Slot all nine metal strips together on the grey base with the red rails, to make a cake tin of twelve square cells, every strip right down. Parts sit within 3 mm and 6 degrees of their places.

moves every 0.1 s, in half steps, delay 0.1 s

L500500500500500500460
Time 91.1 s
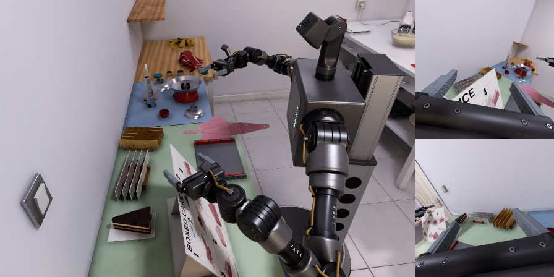C536 R490637573421507440441514579110e598656638 L474638411437507577578501563110e560675340

L500486500500500500460
L500466500500500500460
L500436500500500500460
L500412500500500500460
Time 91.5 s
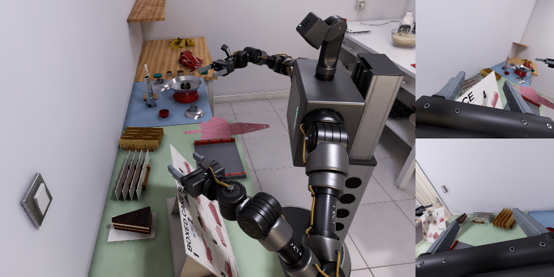C536 R490637573421507440441514579110e598656638 L474634411437507577578501563071e559673339

L502410501500500500460
L502426501500500500464
L500454500
hold
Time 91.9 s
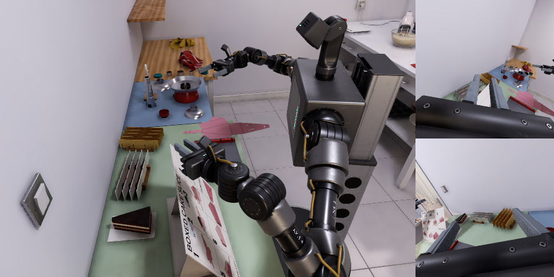C536 R490637573421507440441514579110e598656638 L474619411437507577578501563014e554659334

L501494498
hold
L500500500
B500500501
B502500508
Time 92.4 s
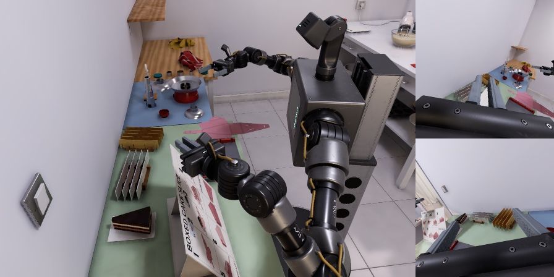C536 R490637573421507439441514579110e598656638 L474617411437507578578501563014e554657333

B506500520
B510500535
R495500496 L499502497 B513501547
B516501558
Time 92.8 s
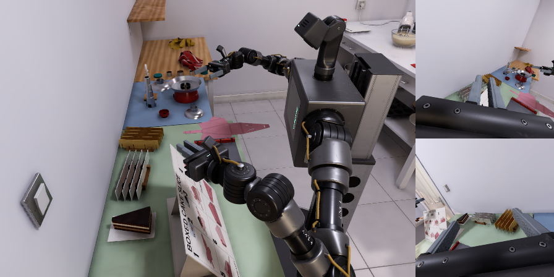C536 R480637565425507434435514575110e580656637 L476617402432507573573501568014e564657329

L501500496 B519501565
B521501570
R499502497 B522501575
L501500498 B522502577
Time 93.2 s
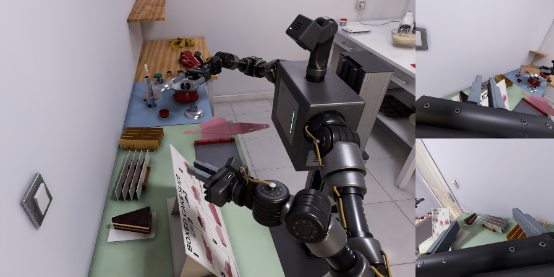C536 R461637542438507422423514563110e550656631 L485617381420507560560501580014e581657325

B521502575
B519501568
B517501559
B515501552
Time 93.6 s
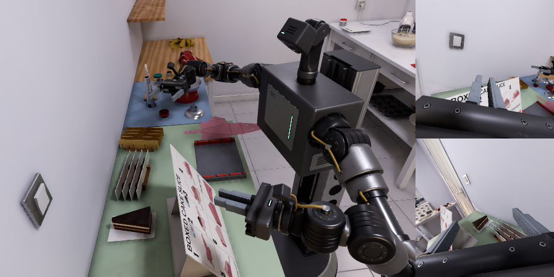C536 R440637505458507409411514542110e502656611 L502617354408507539539501592014e612657324

R501500504 L499500502 B512501541
B508500527
L499498504 B504500514
R502498505
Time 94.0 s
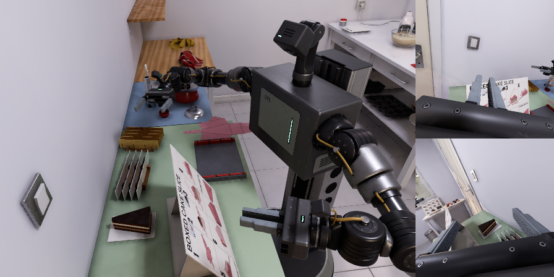C536 R434637488468507406407514533110e489656603 L512618344405507530530501595014e621657325

L499498504
hold
hold
hold
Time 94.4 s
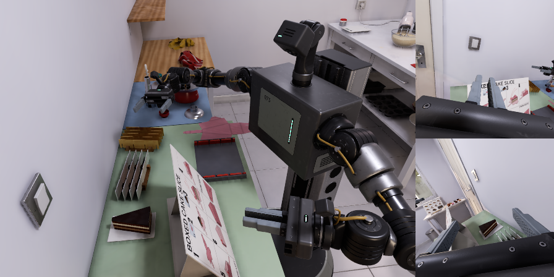C536 R434637488469507405406514532110e488656602 L512617345404507529529501596014e622657325

hold
hold
R500496500 L500496500
R500490500e500490500 L500490500e500490500
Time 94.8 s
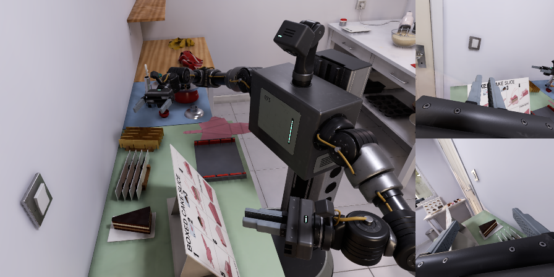C536 R434637487468507405406514532110e488656602 L512617344404507529529501596014e622657325

R500478500e500478500 L500478500e500478500
R500468500e502466501 L500468500e499468502
R500458500e500458500 L500458500e500458500
R500450500e498452499 L500450500e501450498
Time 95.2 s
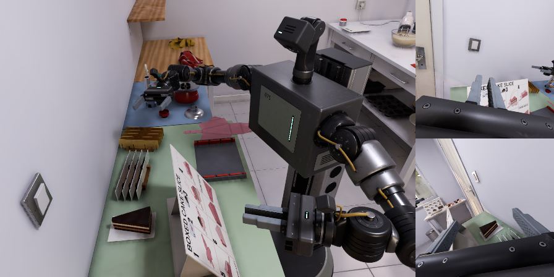C536 R434633487468507405406514532110e488652602 L512613344404507529529501596014e622653325

R500440500e496446501 L500442500e501442496
R502444501e497446501 L502444501e501444498
R502452501e500452500 L502450501e500452500
R500454500e500454500 L500452500e500454500
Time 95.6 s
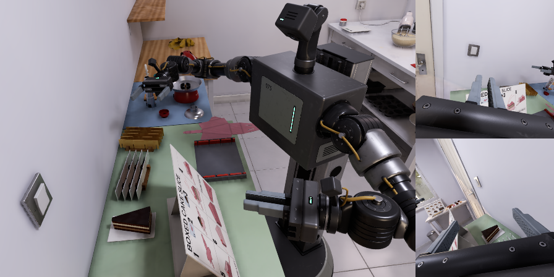C536 R434621487468507405406514532110e487640602 L512602344404507529529501596014e622640325

R500452500e500452500 L500452500e500452500
R500454500e500452500 L500454500e500454500
R500454500e500454500 L500454500e500454500
R500456500e500456500 L500456500e500456500
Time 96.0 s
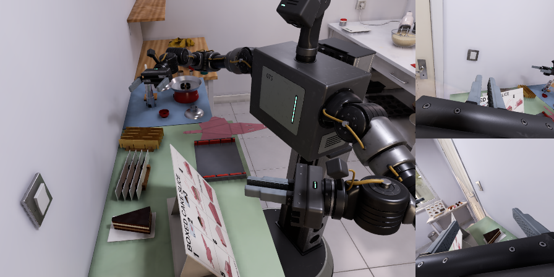C536 R434613487468507405406514532110e487633602 L512594344404507529529501596014e622633325

R500456500e500456500 L500456500e500456500
R500458500e500458500 L500458500e500460500
R500458500e500460500 L500458500e500460500
R500458500e500460500 L500458500e500458500
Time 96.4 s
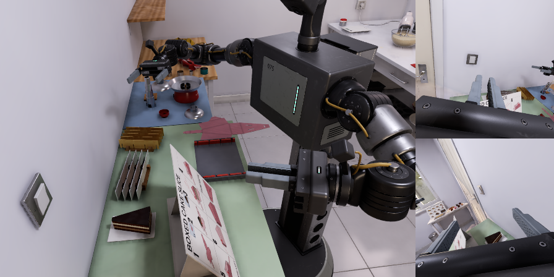C536 R434605487468507405406514532110e487624602 L512585344404507529529501596014e622625325

R500456500e500458500 L500456500e500456500
R500456500e500456500 L500458500e500458500
R500456500e500456500 L500458500e500458500
R500458500e500458500 L500458500e500458500
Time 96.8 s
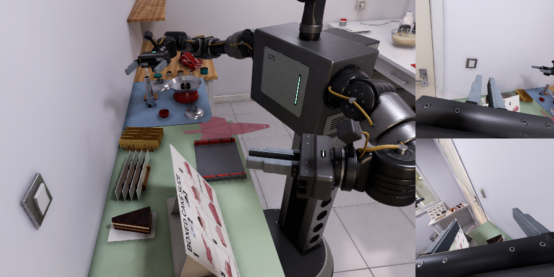C536 R434595487468507405406514532110e487614602 L512576344404507529529501596014e622614325

R500458500e500458500 L500456500e500456500
R500458500e502458501 L500458500e500458500
R500456500e502456501 L502456501e500458500
R500454500e500456500 L502454501e500456500
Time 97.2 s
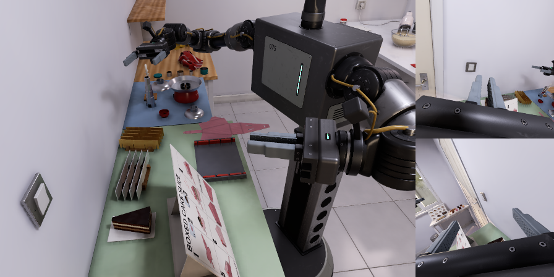C536 R434588487468507405406514532110e487607602 L512568344404507529529501596014e622608325

R502456501e500456500 L500456500e500456500
R502460501e502460501 L500460500e499460502
R500470500e504466499 L500470500e501470504
R500480500e504476499 L500478500e501478504
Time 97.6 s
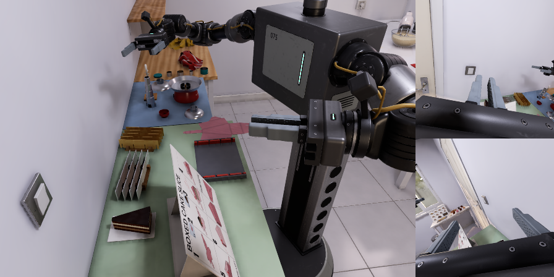C536 R434579487468507405406514532110e487599602 L512560344404507529529501596014e622599325

R500490500
hold
hold
hold
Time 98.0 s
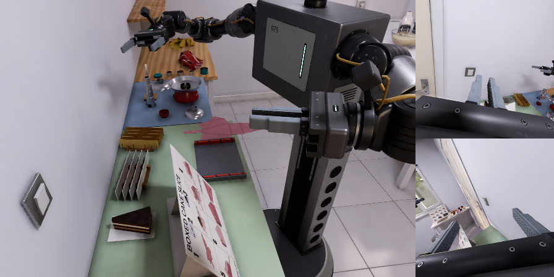C536 R434577487468507405406514532110e488596602 L512558344404507529529501596014e622597325

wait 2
R498502499
R494508498501500498500
R489518494
R484530490501498496500
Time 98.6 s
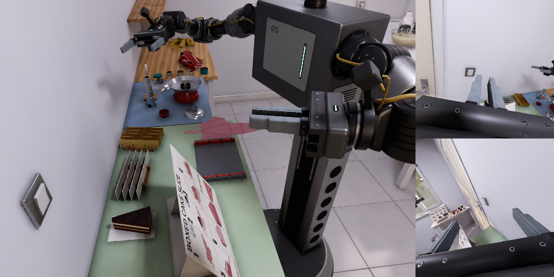C536 R434577487468507405406514532110e487596602 L512557344404507529529501596014e622597325

R480542484504498495500e488510487
R478554479505498493500e485508484
R475566474507498492500e481510481
R477578470509496493500e478518473
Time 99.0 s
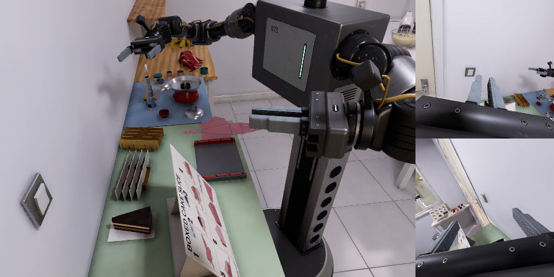C536 R430585484470510405407517531110e485598599 L512557344404507529529501596014e622597325

R477588464511494493500e473518469
R481600459513492492500e470516466
R484608456515490493500e467512463
R489614454517490493500e466512458
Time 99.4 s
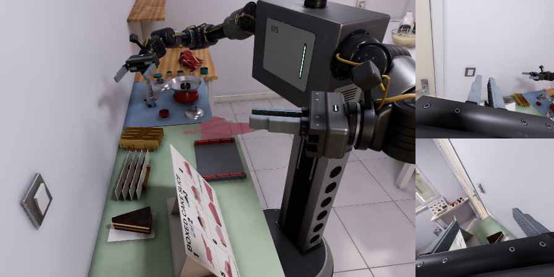C536 R426602478474518405406520529110e480602593 L512557344404507529529501596014e622597325

R495622454520488497500e463510455
R501624456524486498500e463506455
R505624463525486501500e461500454
R507624469527484501500e461496454
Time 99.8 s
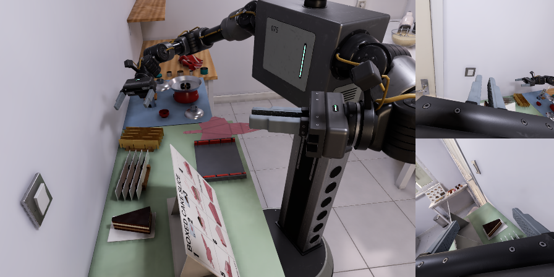C536 R424625469483531406405519523110e473604585 L512557344404507529529501596014e622597325

R508622477528484504500e463492455
R507614486528484506500e463488455
R506606496527484508500e466486458
R504596506527484508500e469484461
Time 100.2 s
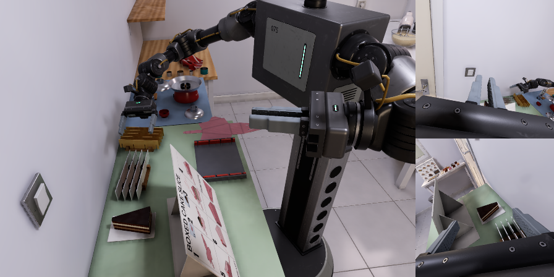C536 R426649463492547412402513516110e466603576 L512557344404507529529501596014e622597325

R502586513526484509500e472484465
R498576518526486509500e475482468
R495564520523488508500e478484471
R493548521519490507500e483484477
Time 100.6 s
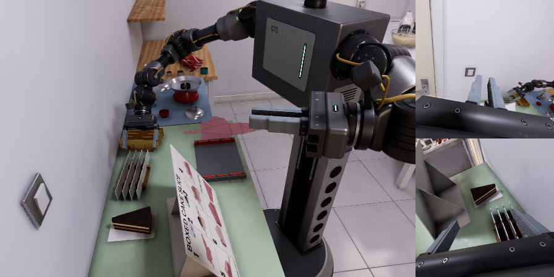C536 R426667465498561421400506507110e460600569 L512557344404507529529501596014e622597325

R491538518514492507500e487486483
R495526515511494506500e489490488
R497516509508496503500
hold
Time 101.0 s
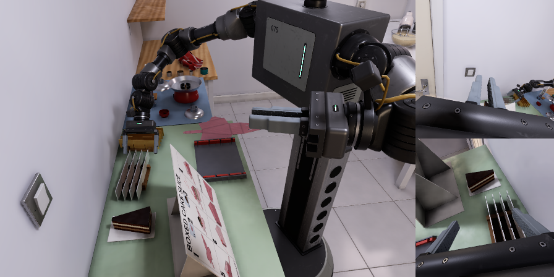C536 R424675469500569427400501501110e457598565 L512557344404507529529501596014e622597325

R499500502502500501500
R500500500
hold
hold
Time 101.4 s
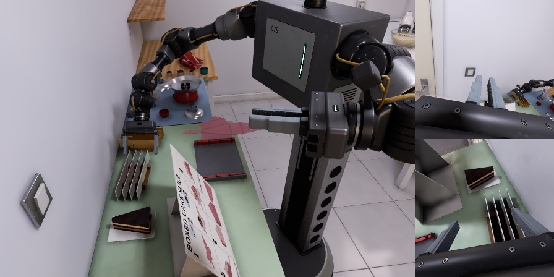C536 R424676469500570429400500500110e457597565 L512557344404507529529501596014e622597325

R498512499500500500460
R498526499500500500460
R499540497500500500460
R497544497500500500460
R495544496500498500460
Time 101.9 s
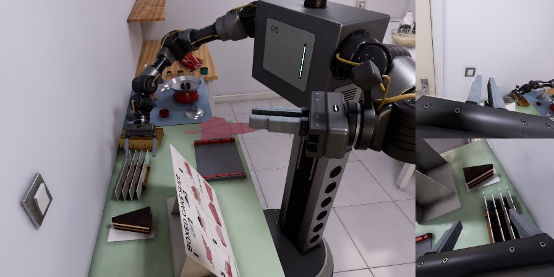C536 R424680469500570429400500500090e457600563 L512557344404507529529501596014e622597325

R494544498500498500460
R496540499500500500460
R498534499500500500467
R499520497
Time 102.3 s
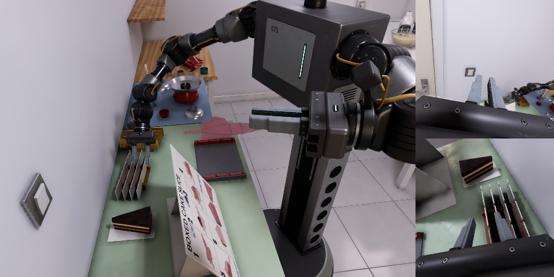C536 R423689469501570429400500500033e457604558 L512557344404507529529501596014e622597325

R498508499
hold
hold
R500512500
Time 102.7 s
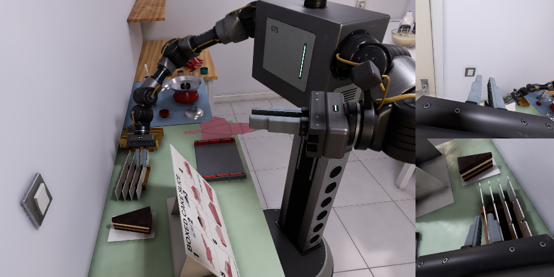C536 R423691468501570429400500499014e458606557 L512557344404507529529501596014e622597325

R500526500
R502540501
R499542502
R500534500
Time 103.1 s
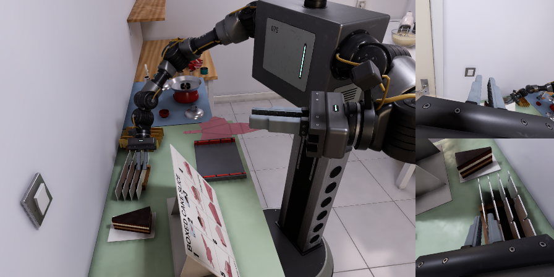C536 R423697468501570429400500499014e458608555 L512557344404507529529501596014e622597325

R500522500
hold
hold
R500500500
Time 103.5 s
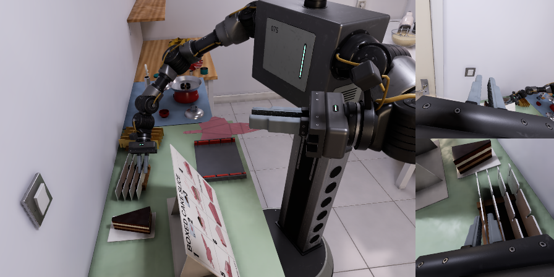C536 R423700468501570429400500499014e459611552 L512557344404507529529501596014e622597325

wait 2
R500500500501500503486
hold
R500500500500500500500
hold
R500494500
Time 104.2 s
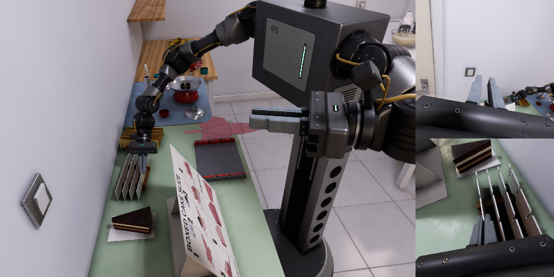C536 R423701468500571429400499499002e459611552 L512557344404507529529501596014e622597325

R500484500
R500468500
R502454501
R501444503
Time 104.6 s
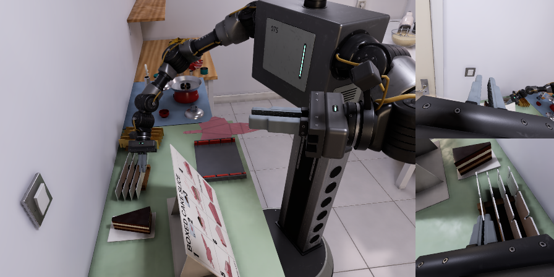C536 R423698468500570429400500499002e458610554 L512557344404507529529501596014e622597325

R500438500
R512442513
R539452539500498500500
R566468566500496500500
